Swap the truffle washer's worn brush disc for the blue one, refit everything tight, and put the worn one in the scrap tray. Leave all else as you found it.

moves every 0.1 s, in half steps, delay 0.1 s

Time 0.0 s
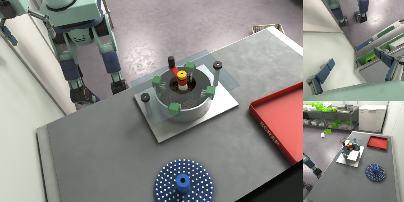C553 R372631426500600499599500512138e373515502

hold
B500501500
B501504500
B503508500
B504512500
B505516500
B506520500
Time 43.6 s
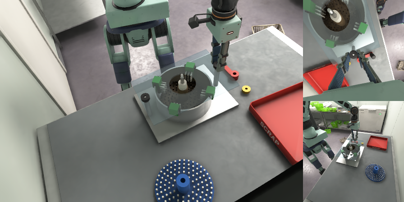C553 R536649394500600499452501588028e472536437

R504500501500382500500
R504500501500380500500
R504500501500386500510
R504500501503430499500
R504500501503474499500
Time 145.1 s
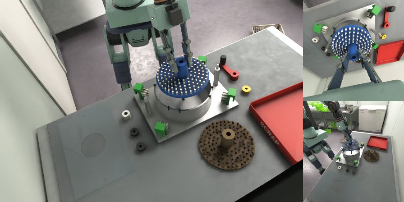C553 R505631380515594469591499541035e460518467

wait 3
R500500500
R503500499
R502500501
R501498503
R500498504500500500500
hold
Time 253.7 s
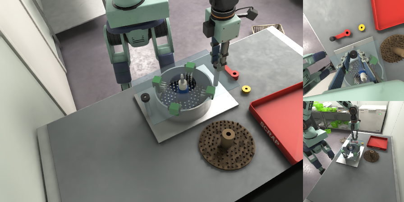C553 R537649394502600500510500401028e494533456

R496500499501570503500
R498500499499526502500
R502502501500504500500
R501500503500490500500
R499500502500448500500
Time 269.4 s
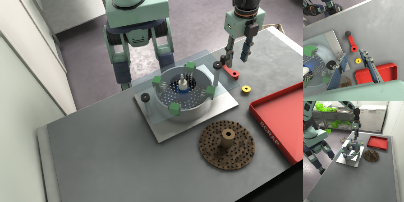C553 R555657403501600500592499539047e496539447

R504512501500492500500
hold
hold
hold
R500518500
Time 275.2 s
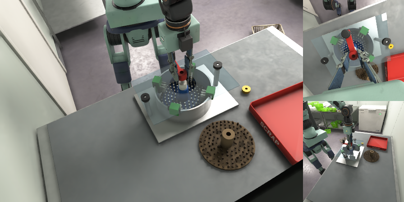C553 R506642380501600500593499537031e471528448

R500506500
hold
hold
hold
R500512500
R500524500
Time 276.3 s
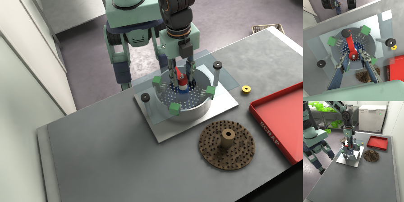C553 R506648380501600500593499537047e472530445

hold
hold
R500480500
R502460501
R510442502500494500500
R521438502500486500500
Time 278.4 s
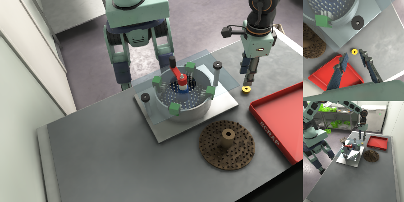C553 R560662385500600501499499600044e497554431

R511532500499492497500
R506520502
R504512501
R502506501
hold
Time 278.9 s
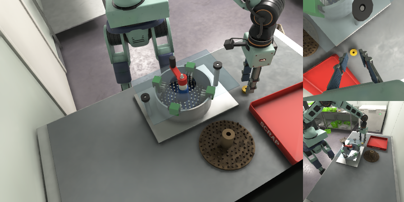C553 R562669386501600500494500600044e498557430

hold
R500498500500498500500
hold
hold
R498512499
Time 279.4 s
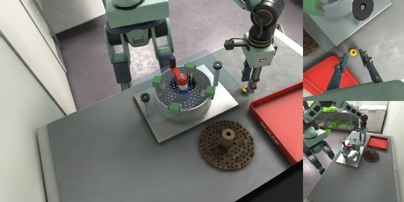C553 R562669386501600500493500600044e498557430

R498524499
R500528500
R502520501
R500514500
R500510500
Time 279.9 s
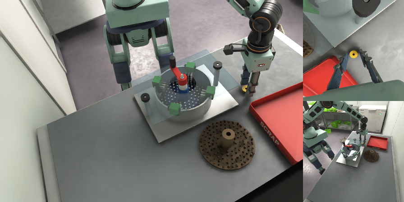C553 R562674385501600500493500600044e499560429

R500506500
hold
R500500500500500500476
hold
hold
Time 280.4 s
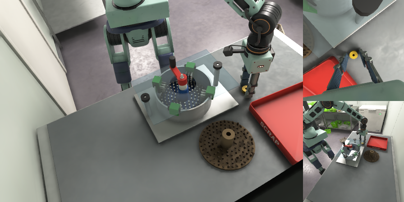C553 R562675385501600500493500600035e499560428

hold
hold
hold
hold
hold
R496478500
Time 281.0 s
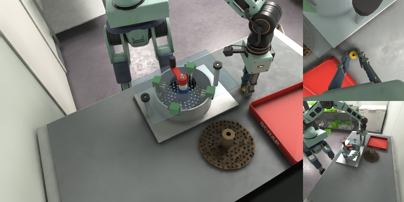C553 R562675385501600500493500600029e499560428

R492454499500496500500
R479426498500484500500
R467408498500474500500
R460398497500470500500
R458398496501470503500
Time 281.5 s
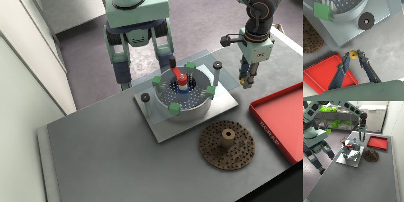C553 R557658385502600499480501598029e490548433

R457422496501468503500
R450446495502462501500
R426456492502444501500
R403456490500426500500
R390456489500418500500
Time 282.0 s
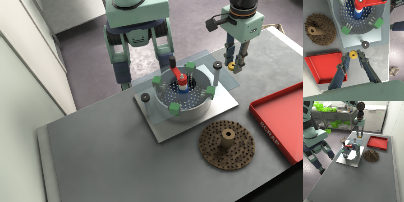C553 R541639383501600500441501581029e474537437

R388458490501416503500
R394462491501418503500
R405472490502426501500
R421496493502440501500
R440520494501454503500
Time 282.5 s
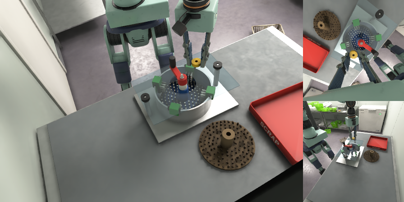C553 R512630380501600500402502521029e455530443

R467530496499472502500
R484530498500486500500
R494522500
R498516499500498500500
R500506500
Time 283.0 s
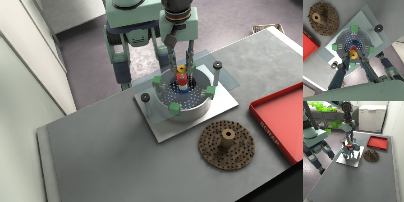C553 R506637380501600500400501503028e453531441

hold
hold
R500502500
R500506500
R500508500
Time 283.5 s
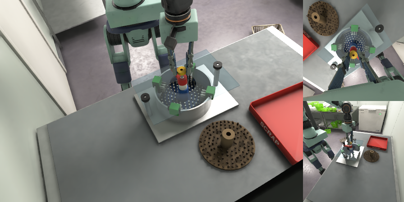C553 R506638380501600500400501503028e453531441

R501510498
R500510500
R500510500
R500508500
R500508500
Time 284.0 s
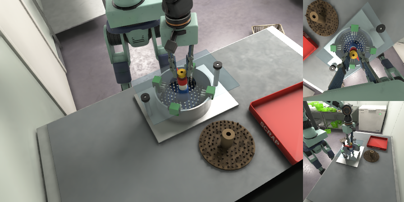C553 R506640380501600500400501503028e453532439

R500506500
R500504500
hold
hold
R500500500500550500500
R500500500500600500500
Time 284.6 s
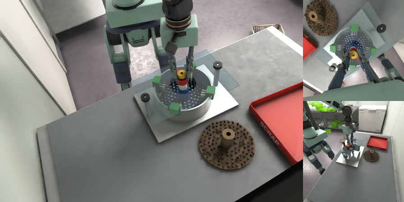C553 R506641380501600500400501507028e454532440

R499500502500618500500
R499500502500620500500
R499500502500620500500
R500500500500620500500
R498500499500620500500
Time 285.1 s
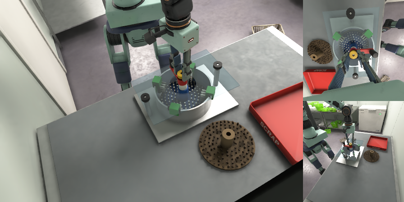C553 R506641380501600500461501592028e461529444

R497500501500620500500
R497500501500618500500
R497500501502620501500
R497500501502620501500
R497500501502620501500
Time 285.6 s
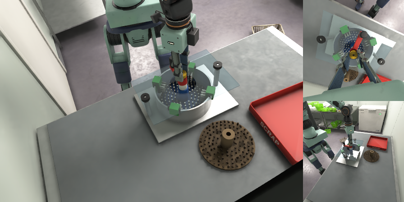C553 R506641379501600499566500575028e468528447

R497500501500620500500
R497500501500620500500
R497500501502618501500
R497500501502620501500
R497500501500620500500
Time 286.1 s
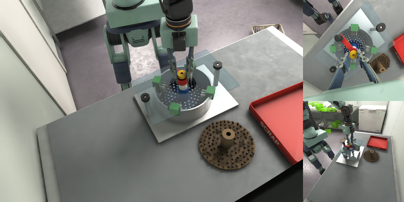C553 R506641379501600500596499473028e474528450

R497500501500620500500
R497500501500618500500
R497500501500620500500
R497500501500620500500
R497500501500620500500
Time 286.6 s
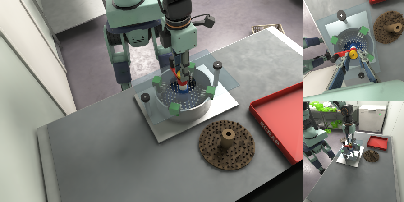C553 R506641379501600500517499401028e480528453

R497500501502620501500
R497500501502612501510
R497500501502568501500
R497500501502524501500
hold
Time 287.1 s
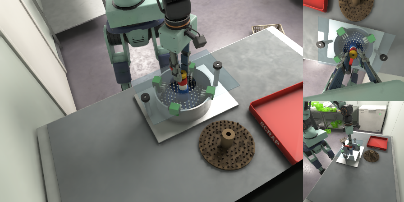C553 R506641380501600500436501424039e485529454

R500502500499492502500
R500500500500450500500
R500500500500404500500
R498500499500384500500
R500500500500382500500
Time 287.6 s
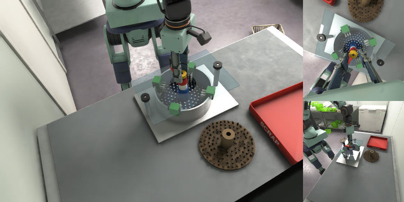C553 R505641380501600500477500403039e481529453

R502500501500380500500
R501500498500378500500
R500500500500380500500
R500500500501382498500
R502500501501380498500
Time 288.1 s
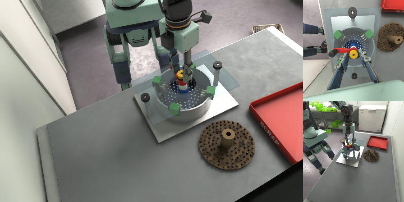C553 R506641380501600500578499437039e475528450

R500500500500380500500
R500500500500380500500
R500500500500380500500
R500500500500380500500
R500500500500380500500
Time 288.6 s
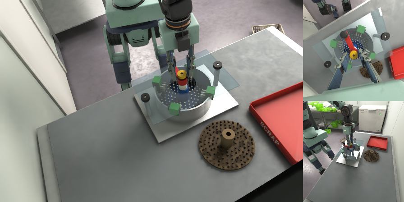C553 R506641380501600500590499543039e469528448

R500500500500382500500
R500500500500382500500e469504486
R500500500500380500500
R500500500500380500500
R502500501500382500500
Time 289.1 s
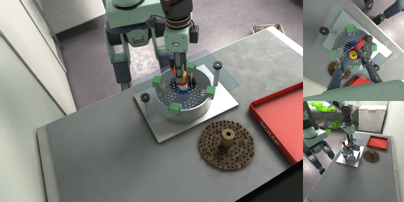C553 R505641380501600500500500600039e462529444

R500500500500380500500
R500500500500380500500
R500500500500380500500
R500502500500380500500
R500500500500388500481
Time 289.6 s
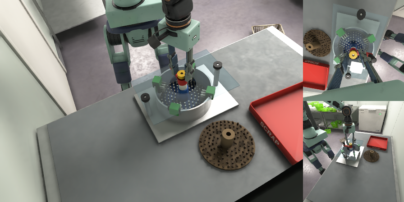C553 R506641380501600500410501544039e455532440

R500500500500430500500
R501500498500476500500
R500500500500496500500
hold
hold
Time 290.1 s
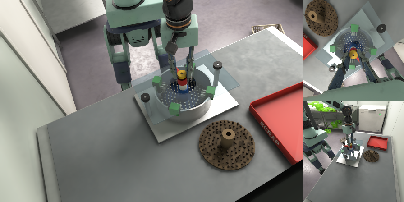C553 R506641380501600500400501502029e452533439

hold
hold
R500500500500550500500
R500500500500600500500
R500500500500618500500
R500500500500620500500
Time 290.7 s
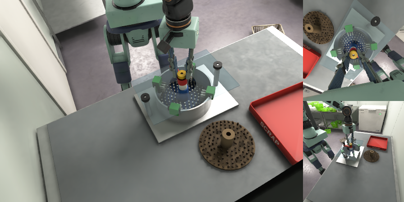C553 R506641380501600500412501548029e457531441

R500500500500620500500
R498500499500620500500
R498500499500620500500
R498500499500618500500
R497500501500620500500
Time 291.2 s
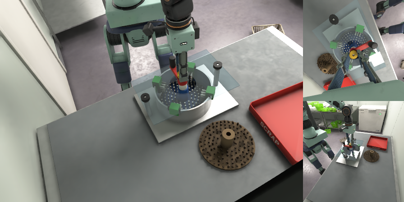C553 R506641380501600500505500600029e464529445

R497500501500620500500
R497500501500620500500
R497500501500620500500
R497500501502620501500
R497500501502620501500
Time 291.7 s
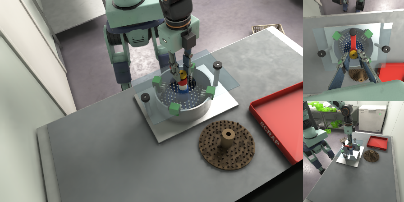C553 R506641379501600499592499539029e470528448

R497500501500620500500
R497500501500622500500
R497500501500620500500
R497500501500620500500
R497500501500620500500
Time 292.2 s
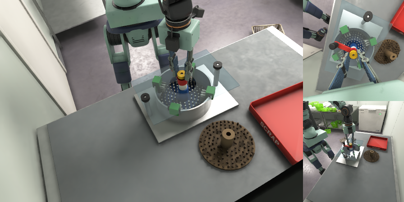C553 R506642379501600499575499434029e476528451

R497500501500622500500
R497500501500622500500
R497500501500620500500
R497500501502620501500
R497500501502610501510
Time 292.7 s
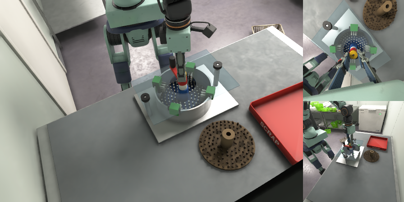C553 R506642380501600499473500404029e483529453

R497500501502570501509
R499500502500526500500
hold
R500500500500490500500
R501500498502448501500
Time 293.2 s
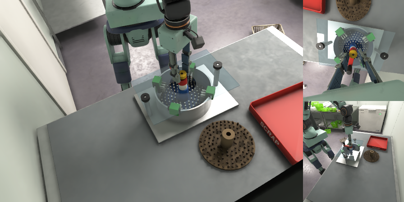C553 R505642380501600499435500424038e484529454

R501500498500406500500
R500502500500384500500
R499500502500380500500
R500500500500380500500
R500500500500380500500
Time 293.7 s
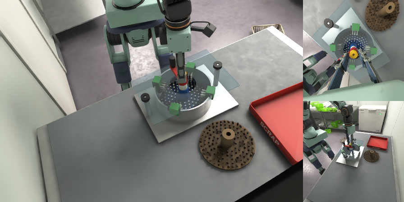C553 R505642380501600500521500402038e479528452

R500500500500380500500
R500500500500380500500
R500500500500382500500
R500500500501382498500
R500500500501380498500
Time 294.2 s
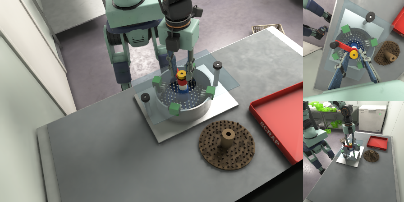C553 R506642380501600499597499477038e473528449

R500500500500380500500
R502500501500378500500
R502500501500380500500
R501500498500380500500
R500500500500378500500
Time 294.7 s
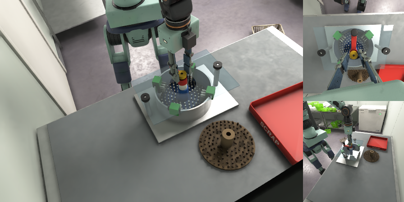C553 R506642380501600500563500578038e467529446

R500500500500380500500
R500500500500382500500
R500500500500380500500
R500502500500380500500
R500500500500380500500
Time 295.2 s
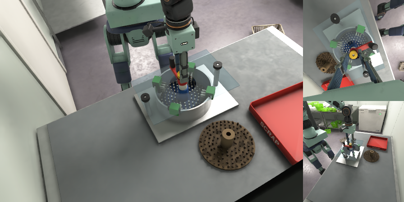C553 R506642380501600500457500590038e460530443

R500500500500380500500e466510482
R500500500500380500500
R500500500500388500482
R500500500500430500500
R500500500501474498500
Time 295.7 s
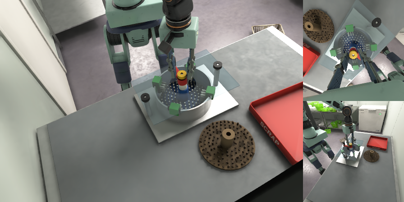C553 R506642380500600500400500507034e453533439

hold
R500500500500502500500
hold
R500500500500500500492
hold
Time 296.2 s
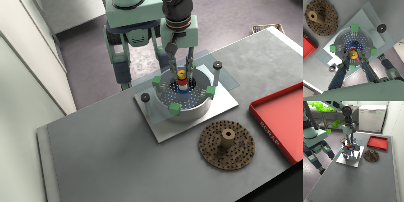C553 R506642380501600500400501502027e452533438

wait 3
R500500500500550500500
R499500502500600500500
R499500502500618500500
R499500502500620500500
R499500502500620500500
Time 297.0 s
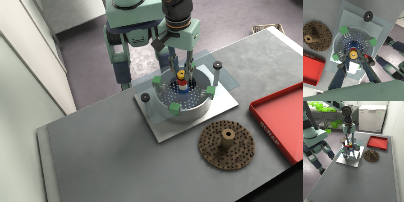C553 R506642380501600500425501566027e458530442

R499500502500620500500
R497500501500620500500
R497500501500620500500
R497500501500620500500
R497500501500620500500
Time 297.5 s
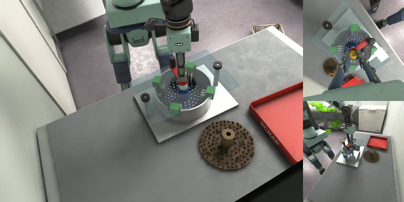C553 R506642380501600499527500596027e465529446

R497500501500620500500
R497500501500620500500
R497500501500622500500
R497500501502620501500
R497500501500620500500
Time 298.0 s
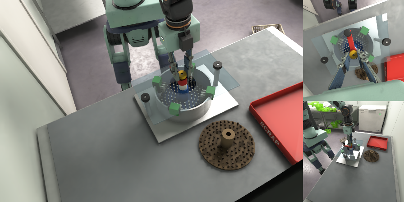C553 R506642380501600499599499516027e472528449

R497500501500618500500
R497500501500620500500
R497500501500620500500
R497500501500620500500
R497500501500620500500
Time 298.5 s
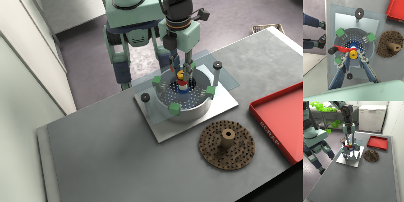C553 R506642379501600499558499419027e478528451

R497500501500622500500
R496500500500620500500
R496500500500618500500
R496500500500612500511
R496500500500570500500
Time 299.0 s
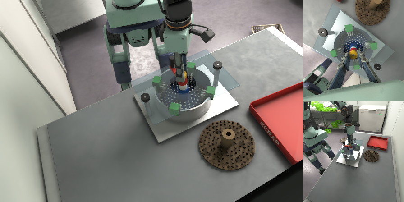C553 R506642379501600500452500412027e484529454

R497500501500526500500
hold
R500500500500490500500
R500500500500448500500
R500500500500406500500
